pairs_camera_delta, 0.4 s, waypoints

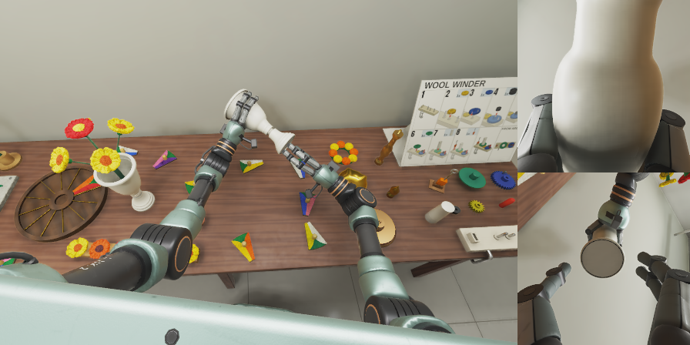R 104 -65 730, -74 -65 19, -34 11 -93, 96, tips 0 -57 146, 12 55 146, -12 56 146. L -19 -218 769, 48 -87 14, 7 20 98, 45, tips 0 34 143, 12 -24 145, -12 -31 145. Base. Camera 757, 0 -55 -84

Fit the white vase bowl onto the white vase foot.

R: position x=-16 y=-15 z=+7 rotation rx=-0.3 ry=-1.9 rz=-0.7 grip=+1 thumb thumb_x=+0 thumb_y=+0 thumb_z=+0 index index_x=+0 index_y=+0 index_z=+0 middle middle_x=+0 middle_y=+0 middle_z=+0 | L: position x=-1 y=+0 z=+1 rotation rx=-0.3 ry=+0.2 rz=-0.1 grip=-15 thumb thumb_x=+0 thumb_y=-29 thumb_z=-8 index index_x=+0 index_y=+14 index_z=-2 middle middle_x=+0 middle_y=+29 middle_z=-9 | base forward=+0 left=+0 turn_left=+0.0
